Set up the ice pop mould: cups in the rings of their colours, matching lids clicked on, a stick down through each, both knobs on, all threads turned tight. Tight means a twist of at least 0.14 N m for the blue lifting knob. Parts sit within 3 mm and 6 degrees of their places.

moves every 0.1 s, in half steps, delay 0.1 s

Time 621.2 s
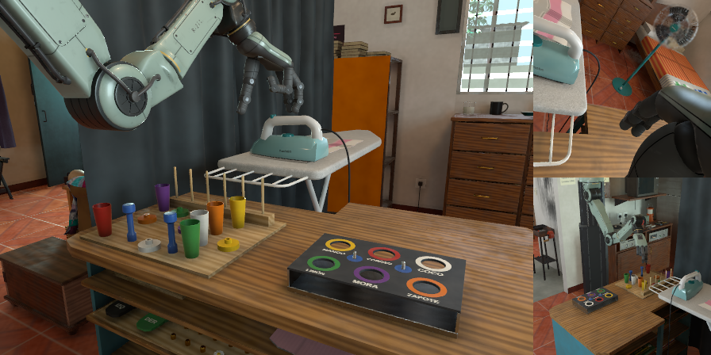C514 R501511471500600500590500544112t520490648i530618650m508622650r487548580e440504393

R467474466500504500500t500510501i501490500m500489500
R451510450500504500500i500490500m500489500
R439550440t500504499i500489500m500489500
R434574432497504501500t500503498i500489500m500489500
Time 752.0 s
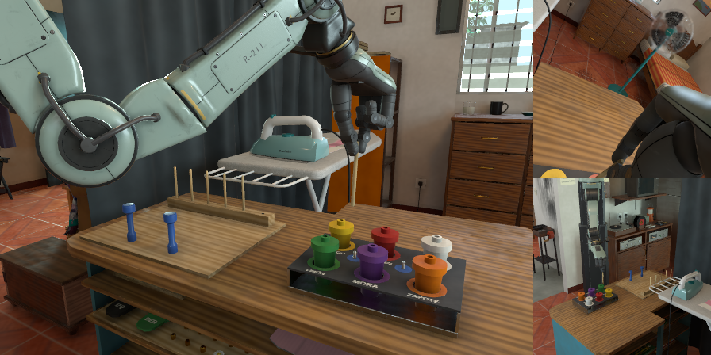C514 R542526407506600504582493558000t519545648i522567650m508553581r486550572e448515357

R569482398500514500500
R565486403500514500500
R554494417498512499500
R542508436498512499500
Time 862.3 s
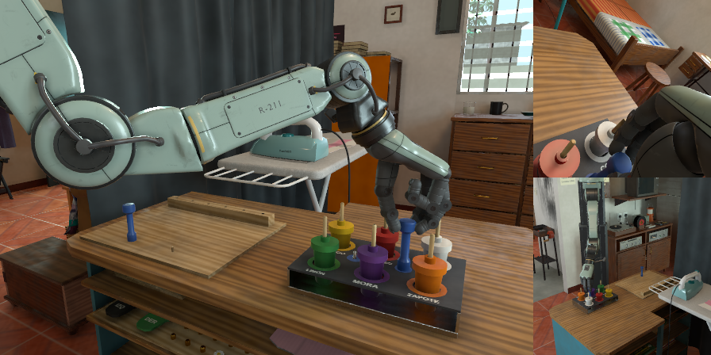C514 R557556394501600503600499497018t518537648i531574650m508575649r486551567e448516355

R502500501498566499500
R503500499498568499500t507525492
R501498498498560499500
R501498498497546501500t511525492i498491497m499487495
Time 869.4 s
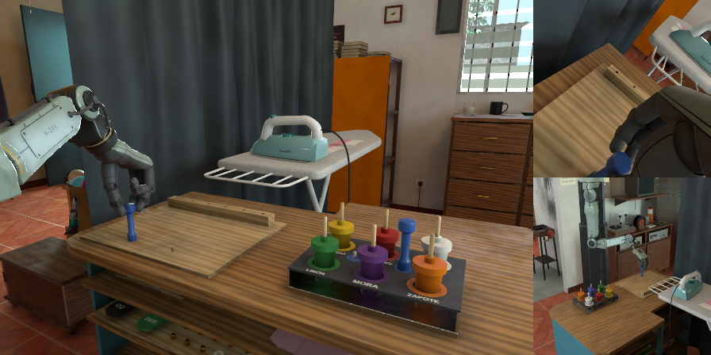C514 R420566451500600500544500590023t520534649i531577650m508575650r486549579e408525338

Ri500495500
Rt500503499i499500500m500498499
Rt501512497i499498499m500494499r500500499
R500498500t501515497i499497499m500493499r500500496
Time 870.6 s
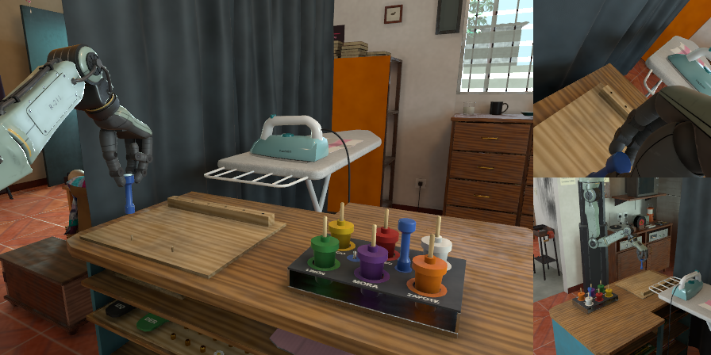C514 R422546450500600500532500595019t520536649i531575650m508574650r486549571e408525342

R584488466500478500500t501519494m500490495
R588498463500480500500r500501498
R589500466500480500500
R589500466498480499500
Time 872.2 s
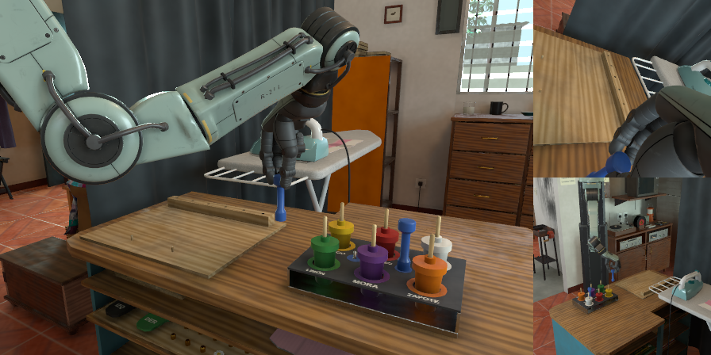C514 R509542416499600500461499592018t520537649i531574650m509574650r486551567e452513358

R594498463499478497500
R586500467499480497500
R572504473499482497500
R555508480499482497500
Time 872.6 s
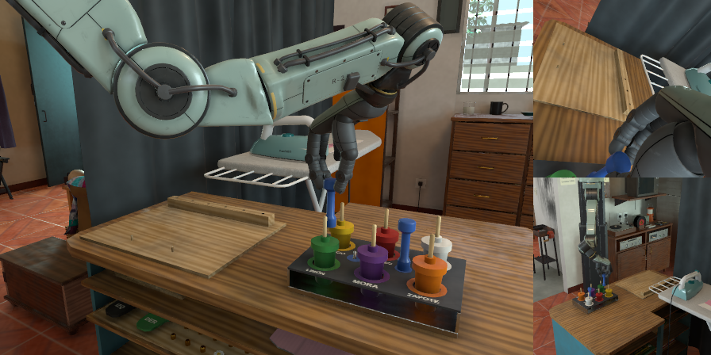C514 R531542408500600500446500584018t520537649i531574650m509574650r486551567e471501359

R532516487501476498500
R512522495500470500500
R503528499498470499500
R500526500499474497500t500518495m499489496r500501500
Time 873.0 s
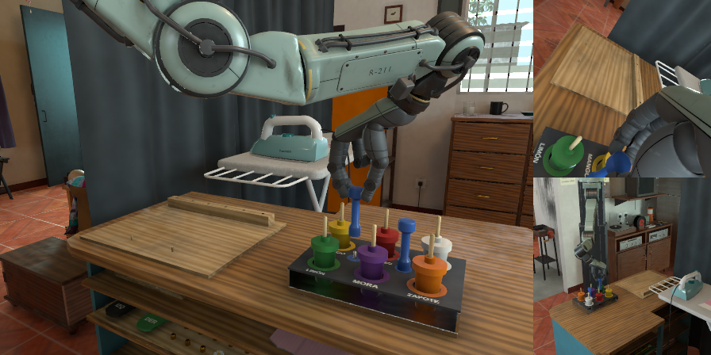C514 R539546404499600500431499573018t520537649i531574650m509574650r486551567e482490361

R500524500501482498500
R500518500500490500500
R500508500
hold
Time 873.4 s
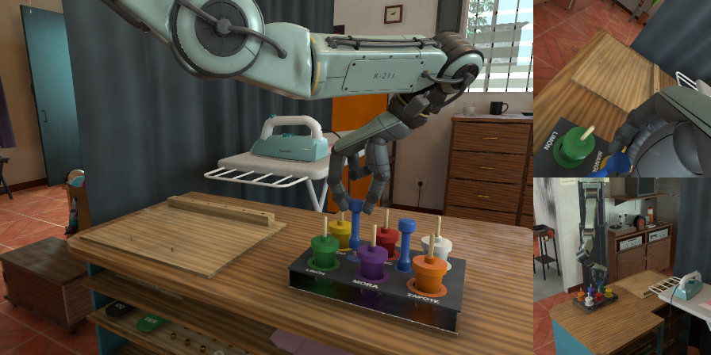C514 R539551404500600500421500562019t520536649i531574650m508573650r486552567e485486363

hold
R500502500
R500504500503500499500
R503502499504500499500
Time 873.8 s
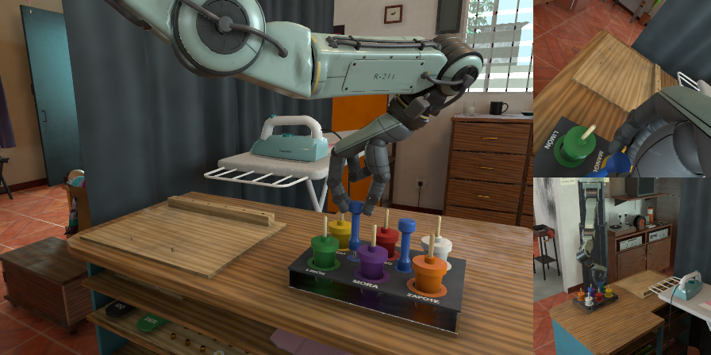C514 R539552404500600500421500562019t520536649i531574650m508573650r486552567e485486364

R503502499
R502504501
R500508500
R500510500
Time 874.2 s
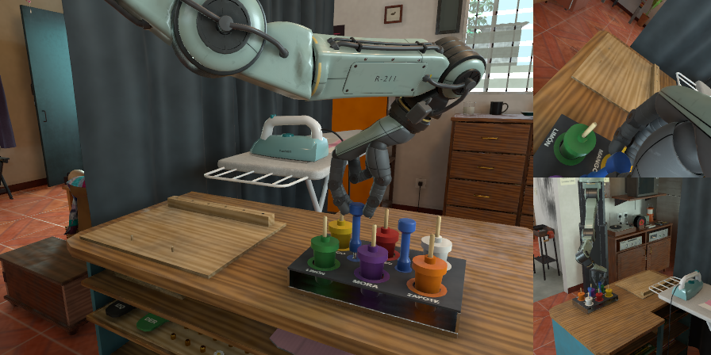C514 R539553404500600502421499562019t520536649i531574650m508573650r486552567e485486363

R498510499
hold
hold
Ri499493498m499489495
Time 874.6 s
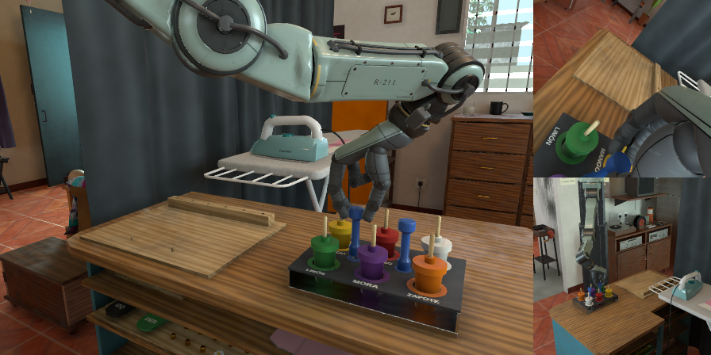C514 R539554404500600502421499562019t520536649i531574650m508573650r486552567e485486363

hold
hold
R500504500
R500506500
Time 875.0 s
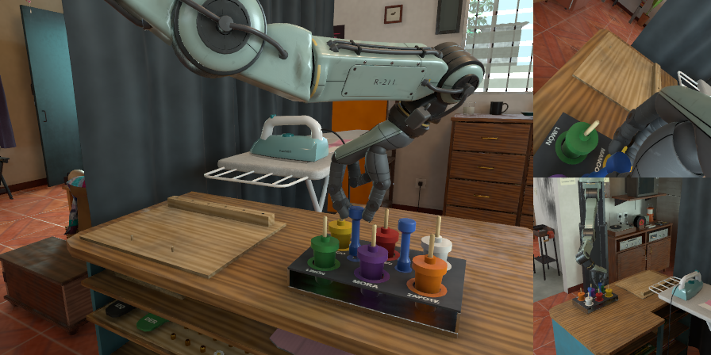C514 R539554404500600502421499562018t520536649i531574650m507573650r486552567e485486363

R500508500
R500506500502504501500
R500504500502516501500
R500502500500530500500
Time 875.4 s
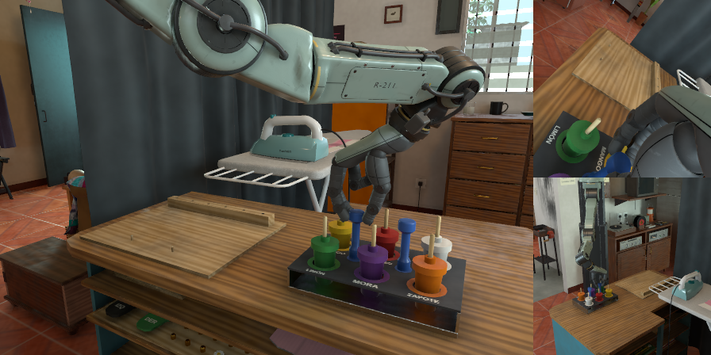C514 R539556404500600503423498564018t520536649i531574650m507573650r486552567e485485363

R500502500500546500500
R499502502500560500500
R498502499500566500500
R500502500501568498500
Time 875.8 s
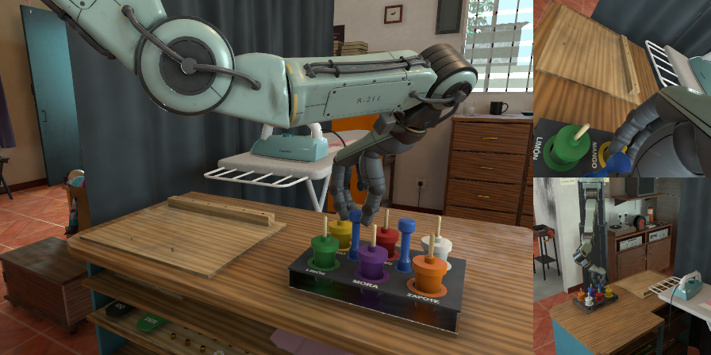C514 R539556404501600502452499588018t519536649i531574650m507573650r486552567e477496358

R499502502501570498500
R500502500500570500500
R500502500502568501500
R500502500501570498500
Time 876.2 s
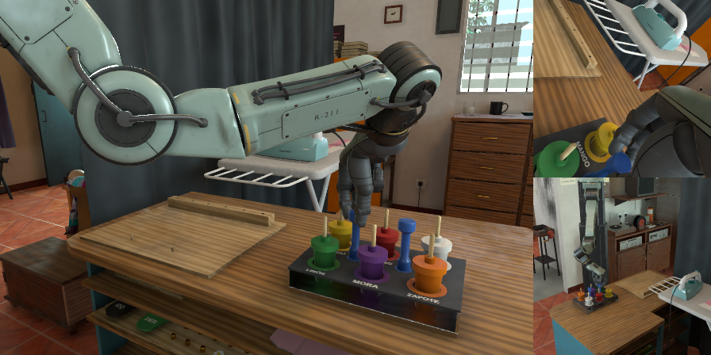C514 R539556404501600501502499600018t519536649i531574649m507573650r486552567e462509353

R500502500501570498500
R499502502501570498500
R499502502500570500500
R500502500500568500500
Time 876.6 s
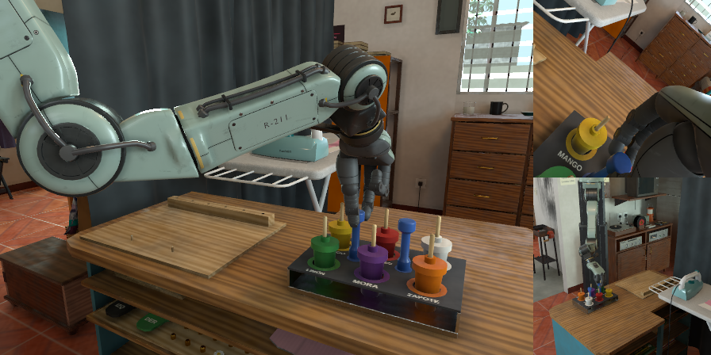C514 R539556404502600500552499585018t519536649i531574649m507573650r486552567e448516351

R500502500499566497500
R499502502499564497500
R499502502500564500500i498493498m500488495
R500502500500564500500
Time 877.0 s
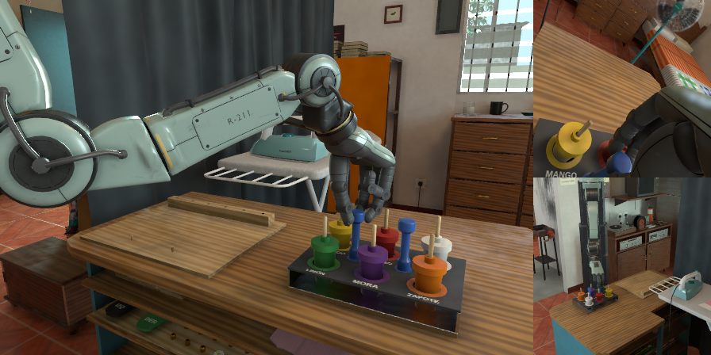C514 R539556404502600499587499550018t519536649i531574649m507573650r486552567e438520352

R500502500498564499500
R500502500498564499500
R500502500498564499500
R500502500498566499500
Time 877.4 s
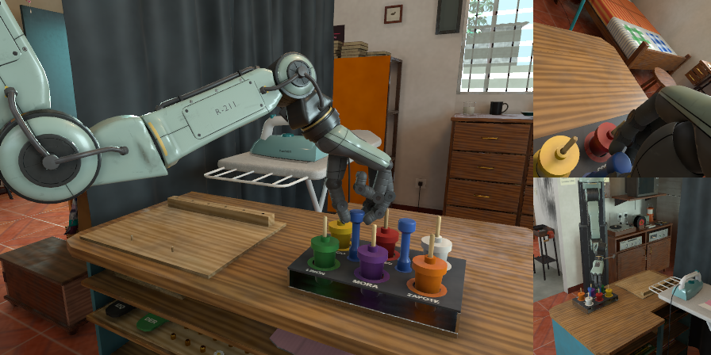C514 R539556404502600499600499503018t519536649i531574650m508573650r486552567e436520356

R500502500498568499500
R500502500500570500500
R500502500499570502500
R499502502499568502500
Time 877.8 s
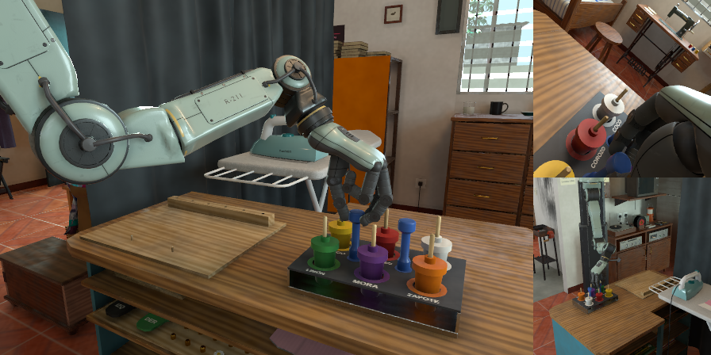C514 R539556404501600498588498453018t519536649i531574650m508573650r486552567e441517364

R500502500497560501500
R500500500497548501500
R500500500500532500500
hold
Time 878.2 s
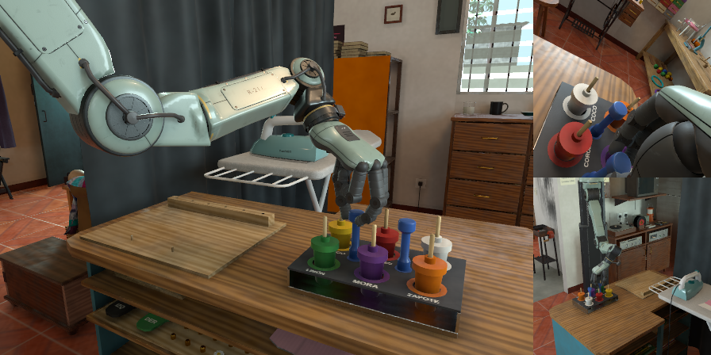C514 R539556404500600497561498421018t519536649i531574650m508573650r486552567e450510373

hold
Rt500515496i499494498m500490495
R500498500499498502500t500506499i500498500m500496499
R500498500500486500500t500499500i500501500m500501500
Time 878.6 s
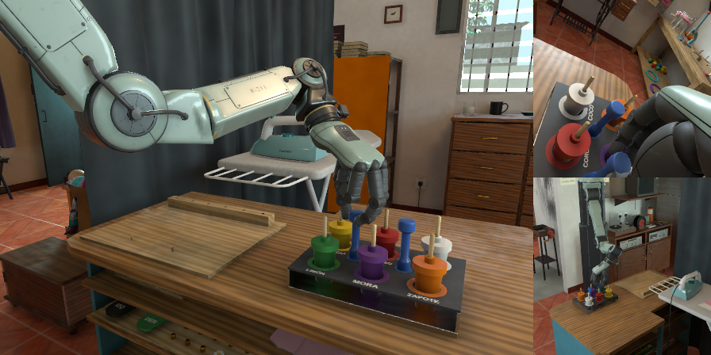C514 R539556404500600498559498419019t519536649i531574650m508573650r486552567e451509374

R500498500500470500500
R498498499500452500500i500501500
R500500500500438500500t500499500i500501500m500501500
R500500500500432500500t500498500i500502500m500503500
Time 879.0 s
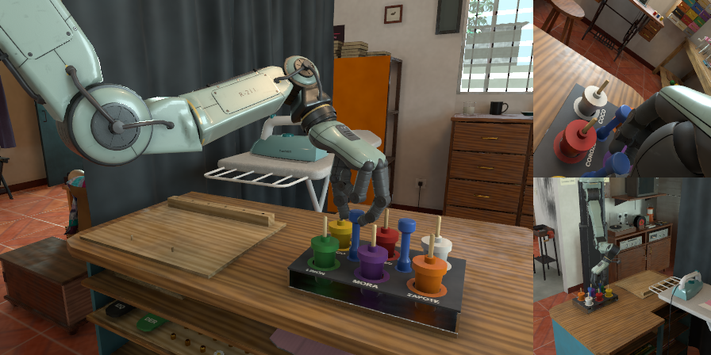C514 R539556404499600497579499439022t520534649i531576650m508575650r486552567e447512370

R500500500501432498500t499496500i500503500m500504500
R500500500503432499500t500497500
R498500499502432501500t500500499m500503500r500498505
R498500499500432500500t500501500m500501500r500499506
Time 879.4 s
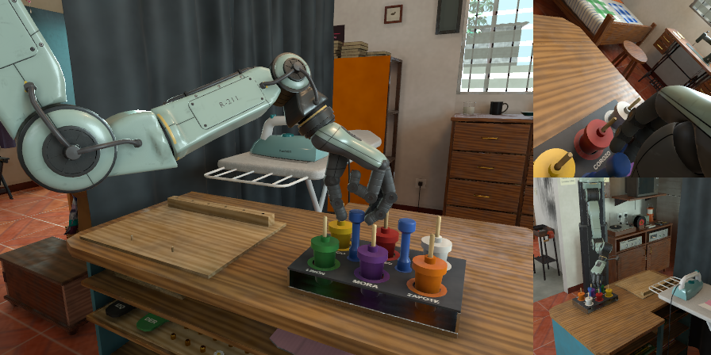C514 R539555404501600497599499487029t519531649i531579650m508579650r486552568e439518360

R501500498503434499500r500499506
R501502498502436501500t500501500r500499506
R500500500502438501500r500499505
R500500500502438501500r500498505
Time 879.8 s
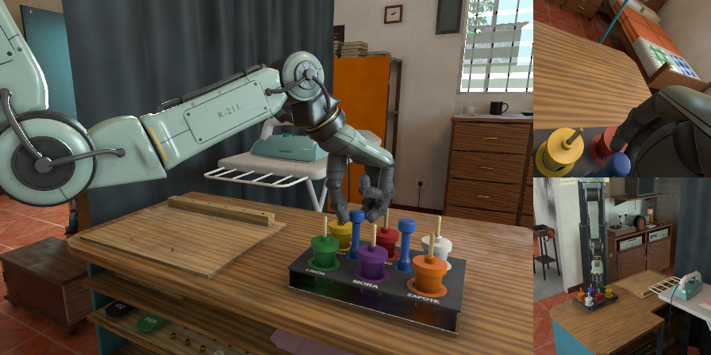C514 R539556404502600498593499536028t519532649i531579650m508579650r486550576e436520354

R501502498500438500500
R501502498500438500500
R502500501502434501500
R500500500501432503500
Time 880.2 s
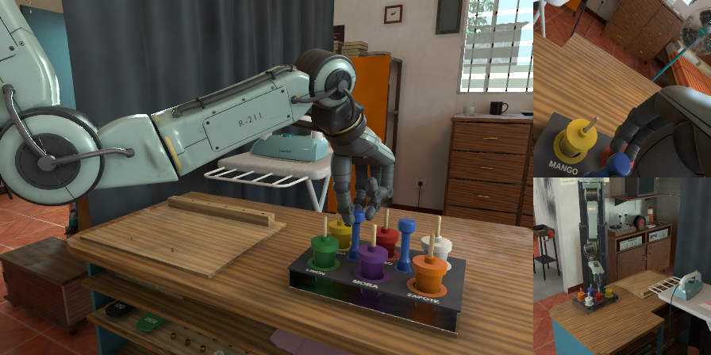C514 R539556404503600499566498575028t520533649i531579650m508579650r486548580e441519351

R500500500499432502500
R500500500499432502500
R503500499501432503500
R503498499501432503500
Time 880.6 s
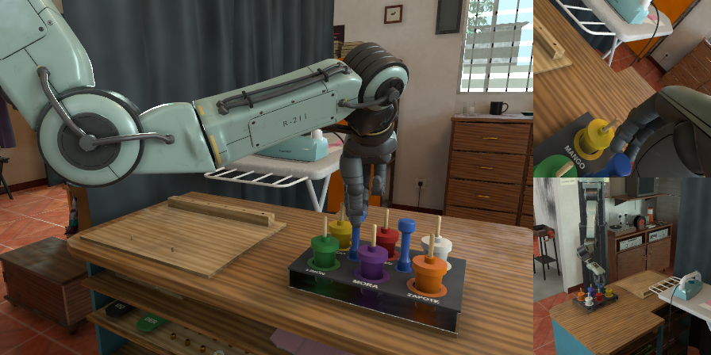C514 R539556404503600501519499598028t520533649i531579650m508579650r486548580e453514351

R500498500499432502500
R500500500500430500500
R500500500500430500500
R500498500497434501500
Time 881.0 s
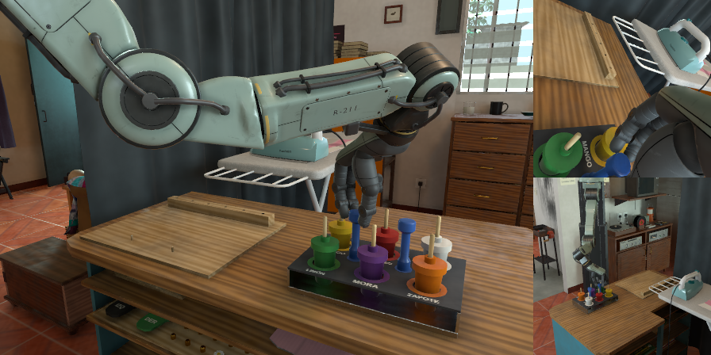C514 R539556404502600503467498594028t520533649i531579650m508579650r486548580e468504354

R500498500497434501500
R500498500500440500500
R500498500500454500500
R500500500500470500500
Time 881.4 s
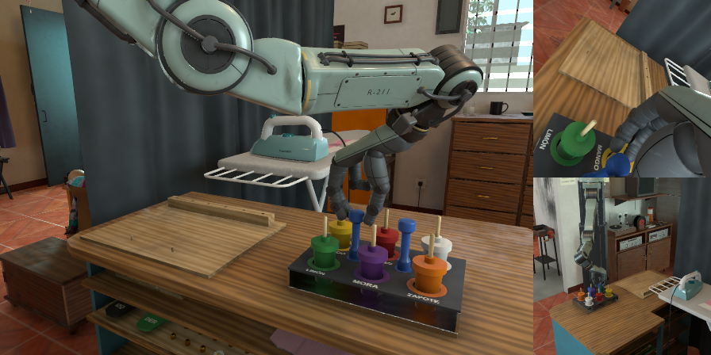C514 R539556404501600503428498569028t520533649i531579650m508579650r486548580e482491360

hold
hold
R500498500497500501500
hold
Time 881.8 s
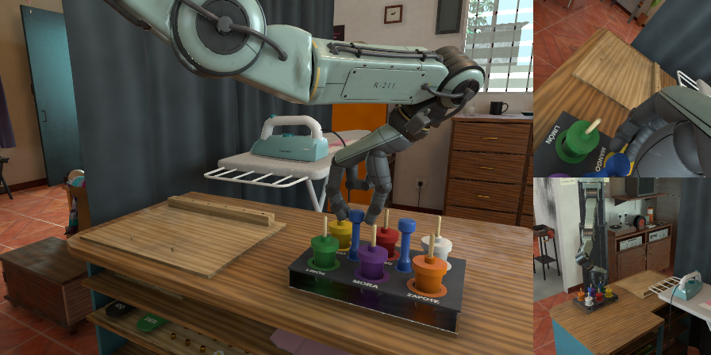C514 R539556404500600503422498562028t520533649i531579650m508579650r486548580e485486363

R499500502500500500500
Rt500503500i500496500m500497500
R500502500t500505500i500494500m500495500
Rt499500500m500495500
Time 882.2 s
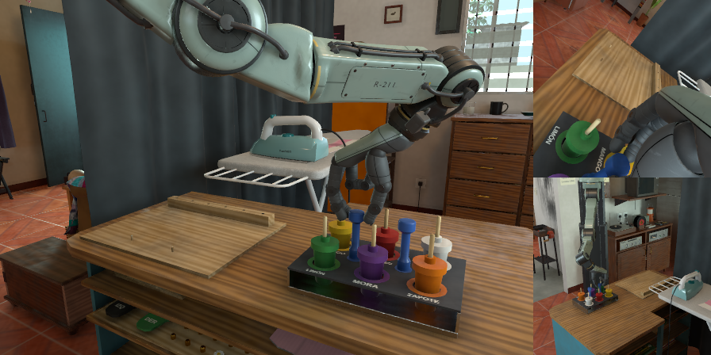C514 R539556404500600502421498562025t520533649i531577650m508578650r486548580e486485363

R500502500t500499500i500494500m500495500
Ri499499500m500498500
Rt501509498i499497499m500498499r500500499
R501500498500506500500t501517496i499494498m500496498r500500497
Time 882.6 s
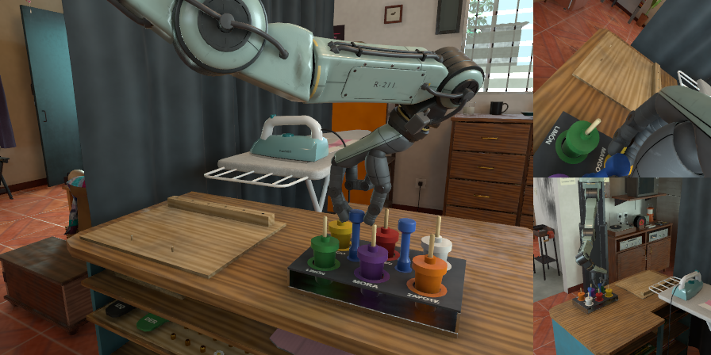C514 R539556404500600502421498562022t519532649i531574651m508574650r486548580e486485363

R501500498500520500500t502522494i499491497m500493496r500500496
R500500500500536500500t502520494m500492496
R499500502500552500500i498489496m499491496r500500496
R500500500501564498500
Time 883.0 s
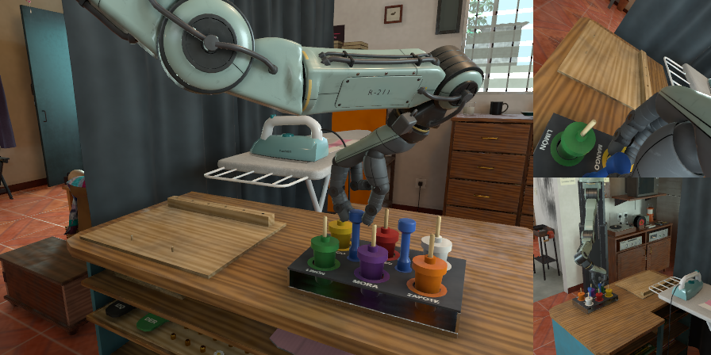C514 R539556404500600502435498576019t519536648i531573650m508574649r486548576e482490360

R500500500501568498500i498490497r500500497
R500500500500568500500t503519495r500501497
R500500500500568500500
R500500500501568498500t504519495r500501497
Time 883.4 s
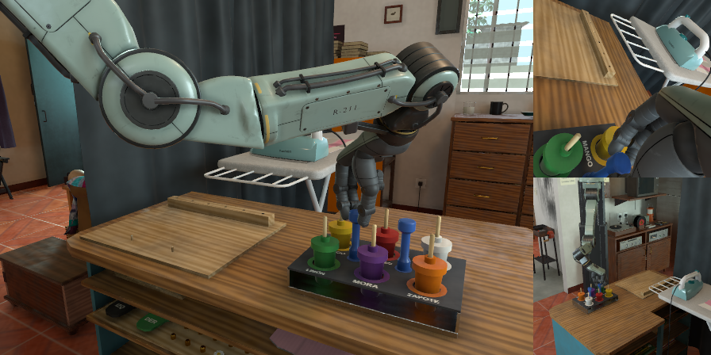C514 R539556404501600501482499598018t518536648i531573650m507574649r486549571e468504354

R499500502501568498500
R499500502500568500500r500501498
R499500502500568500500
R499500502501568498500i498489496r500502499
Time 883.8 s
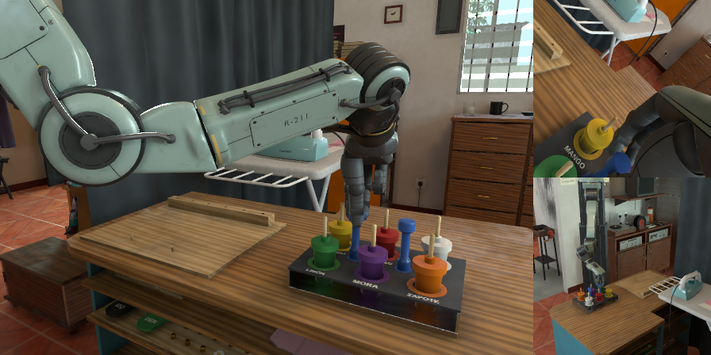C514 R539556404502600500533499594018t519536649i531573650m507573649r486550569e453514351

R499500502501568498500
R499500502500568500500
R500500500500564500500
R500500500498562499500
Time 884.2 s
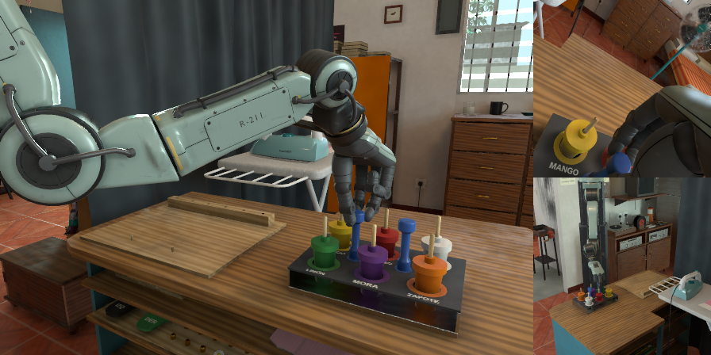C514 R539556404502600500576499565018t519536649i532573650m507573649r486551568e441519351

R499500502498562499500
R499500502498562499500
R500500500498564499500
R500500500500566500500
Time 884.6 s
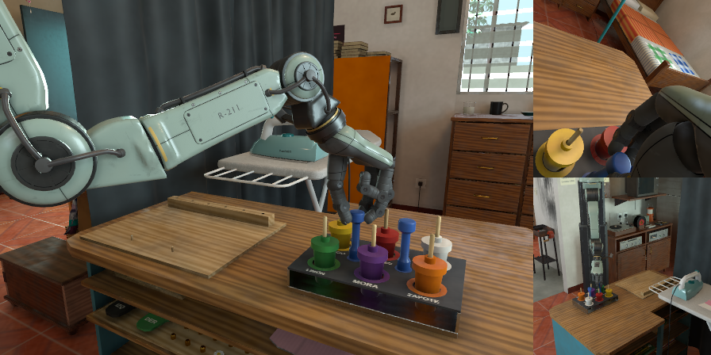C514 R539556404502600499597499523018t519536649i532573650m507573649r486551568e436520354

R499500502500566500500
R499500502498568499500
R500500500498568499500
R500500500499568502500
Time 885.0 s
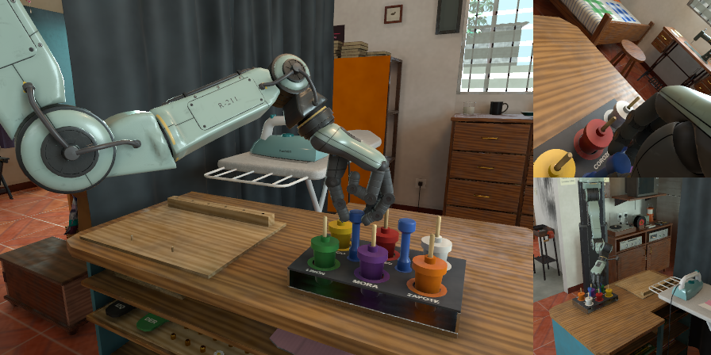C514 R539556404501600498596498472018t519536649i532573650m507573649r486551568e438518360

R500500500499568502500
R500500500497568501500
R500500500498558499500
R500500500500542500500
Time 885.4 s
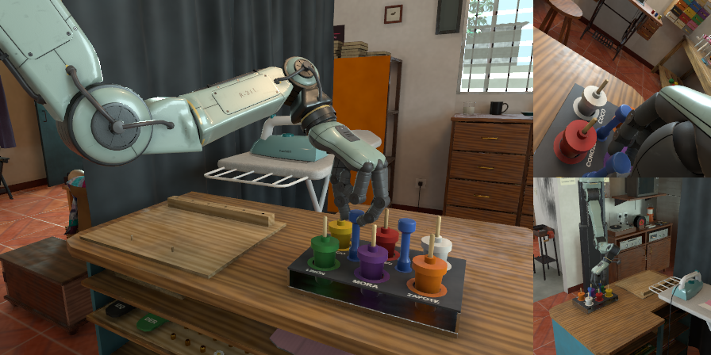C514 R539556404500600498570498429018t519536649i532573650m507573649r486551568e447512370

R500498500499524502500
hold
hold
Rt505519494m500492497r500500499
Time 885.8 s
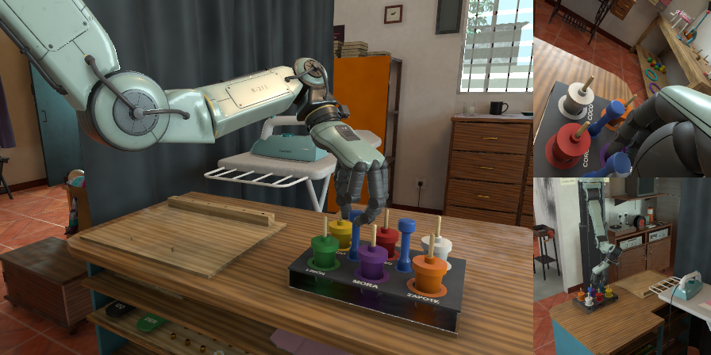C514 R539556404499600497558498419018t519536649i532573650m507573649r486551568e452509374

hold
Rt503512497i498493498m500495498
Rt500502500i500499500m500499500r500500501
R500496500500494500500t499499500i500501500m500501500r500500501
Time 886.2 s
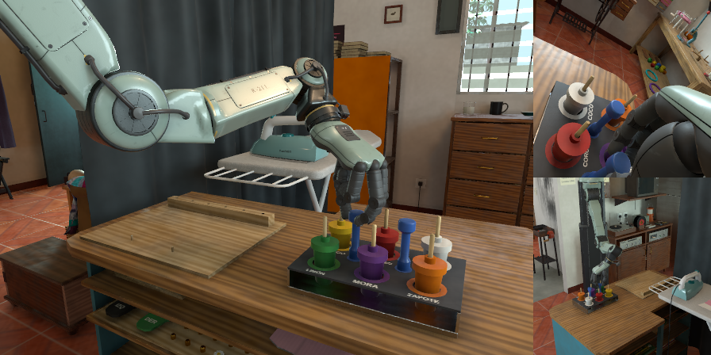C514 R539556404499600497559498419019t519536649i532574650m508574650r486551567e451509374

R500496500500482500500
R500498500501464498500t500500499m500501499
R498500499500446500500t500499500i500501500
R498500499500436500500t500497500i500503500m500504500
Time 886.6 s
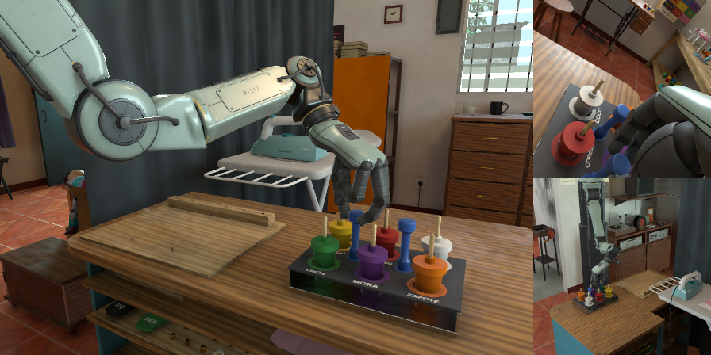C514 R539555404500600497574498433022t519534649i532575650m508575649r486551568e448511371

R498500499502432501500t500496500i500503500
R498502499502432501500t500498500
R501502498501432498500t500501500i499502500r500498505
R501500498501432498500r500499506
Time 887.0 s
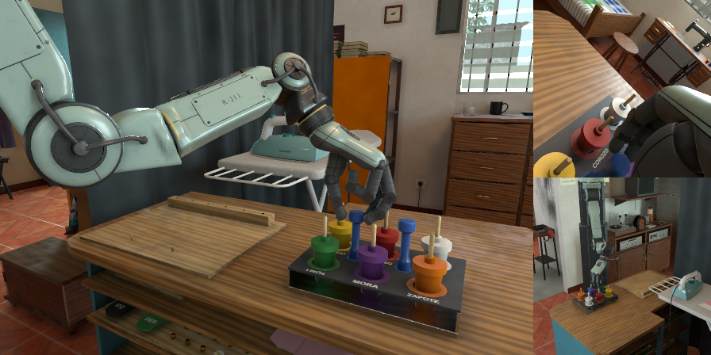C514 R539556404500600497598499478029t519531649i532578650m508579650r486551568e440517362

R498500499502434501500t501501500r500499506
R500500500502436501500r500499506
R500500500502436501500m501501500r500498505
R500502500502438501500r500499504
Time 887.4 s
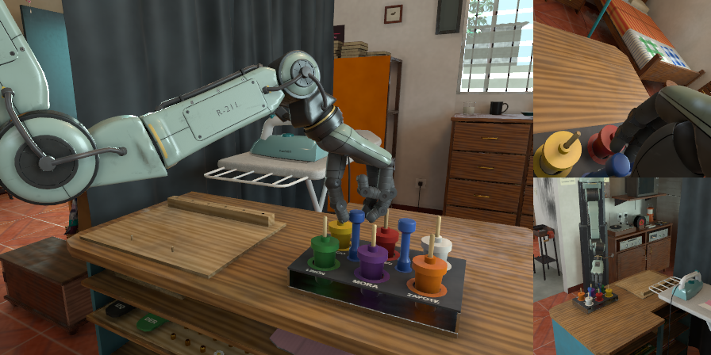C514 R539555404502600498596499528028t519532649i531579650m508579650r486549577e436520355

R501502498502438501500
R501502498502438501500
R501500498502436501500
R500500500500434500500
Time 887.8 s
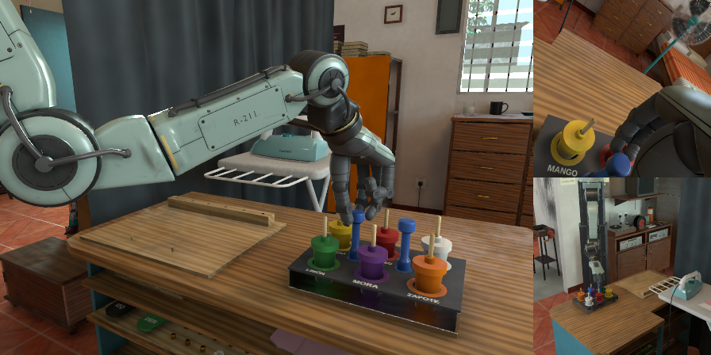C514 R539556404503600499572498569029t520532649i531579650m509580650r486549579e440519351

R500500500499432502500
R500500500501432503500
R503500499501432503500
R501500498499432502500
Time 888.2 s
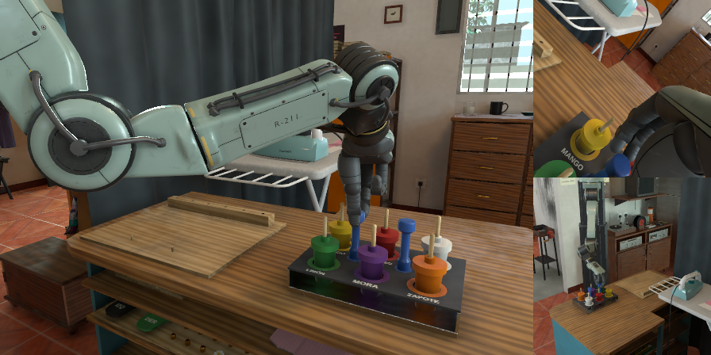C514 R539556404503600501528498596029t520532649i531579650m509580650r486549579e450515351

R500500500499430502500
R500500500499430502500
R500498500499432502500
R500498500500432500500
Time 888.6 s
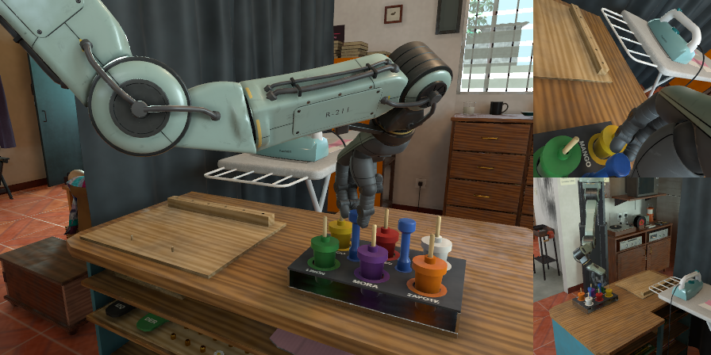C514 R539556404502600502476499597029t520532649i531579650m509580650r486549579e466506353

R500498500500434500500
R500500500499436502500
R500498500499444502500
R500498500500456500500
